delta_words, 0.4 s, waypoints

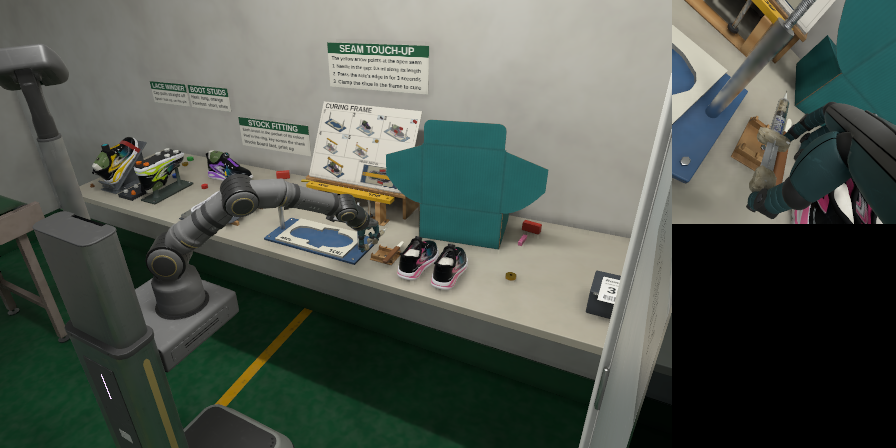R 51 838 1378, 4 100 5, 68 -6 73, 40, tips 13 2 104, 13 74 105, 5 36 60. Base. Camera 922, -3 48 87, 100 7 0

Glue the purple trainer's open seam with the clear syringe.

R left 11 up 131 away 8 tipnear 1 ccw 2 tipleft 1 close 3t500502500i500499500m500500500 B500500500
